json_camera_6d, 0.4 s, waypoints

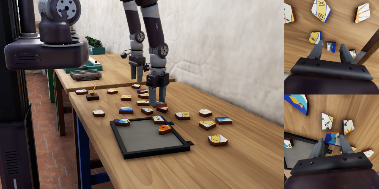R 66 30 1164, -1 96 29, 71 -20 67, 51. L -30 -88 1461, -2 96 28, -51 -25 82, 56. Base. Camera 431, 1 -96 -29
{"right": {"position": [0.066, 0.030, 1.164], "rotation": [-0.701, -0.213, 0.681, 0.713, -0.203, 0.671], "gripper": 0.051}, "left": {"position": [-0.030, -0.088, 1.461], "rotation": [-0.861, 0.128, -0.492, -0.508, -0.253, 0.823], "gripper": 0.056}, "base": [0.000, 0.000, 0.000]}

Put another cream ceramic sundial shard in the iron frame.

{"right": {"position": [0.035, 0.062, 1.056], "rotation": [-0.707, -0.204, 0.677, 0.707, -0.200, 0.679], "gripper": 0.038}, "left": {"position": [0.011, -0.049, 1.507], "rotation": [-0.802, 0.166, -0.573, -0.597, -0.235, 0.767], "gripper": 0.056}, "base": [0.000, 0.000, 0.000]}
